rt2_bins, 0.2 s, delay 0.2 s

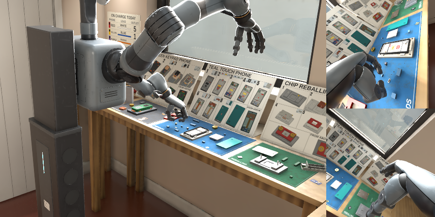R 467 -421 437, 1 0 -100, 100 0 1, 96, tips 17 -13 122, 29 106 123, 6 107 125, -18 107 121. L 503 -42 32, 1 0 -100, -71 70 0, 6, tips 17 -30 107, 25 -62 109, 6 -44 75, -13 -40 66. Base. Camera -716 -1230 667, 65 69 -32, 73 -68 3

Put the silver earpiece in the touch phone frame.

0 128 128 128 128 128 128 0 128 128 128 128 128 128 128 128 128 128 128 128 130 128 128 129 128 80 237 128 128 128 128 128 128 128 128 128 128 128 128 128 128 128
